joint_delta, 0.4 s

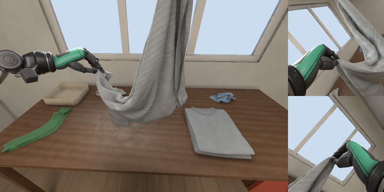R joints 111 23 -48 100 32 -96 44, 496 -63 1541, 77 -3 -64, 64 7 76, 0, tips 17 37 125, 21 52 126, 5 50 126, -12 47 121, -28 49 109. L joints 37 66 -17 111 109 -41 -30, 522 199 1218, 44 -50 -74, -48 57 -67, 0, tips 14 -48 123, 23 -56 127, 3 -45 124, -13 -47 122, -28 -49 109. Torso joints 330. Base. Head 3 33. Camera 110 5 1403, 81 4 -58, 5 -100 0

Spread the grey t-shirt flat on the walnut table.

R586417459366448539463500t505545473i497473486m500486492r500500500l500500500 L496479419540398560556500t507463476i496527487m502510494r500500500l500499500 B500500500
